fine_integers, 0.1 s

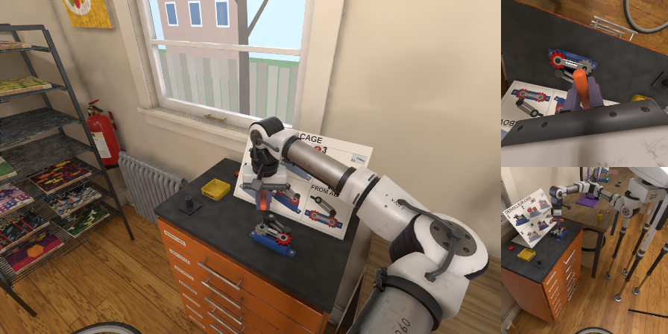R 738 -115 147, 1 0 -100, 18 98 1, 15. Base. Head -8 33. Camera 259 -12 595, 83 -12 -55, -14 -99 0
73809,-11537,14749,2851,31215,80,1512,0,0,0,-1382,5772

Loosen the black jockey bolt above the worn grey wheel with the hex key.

73805,-11534,15271,9171,30055,63,18,-13,1,0,-1377,5776
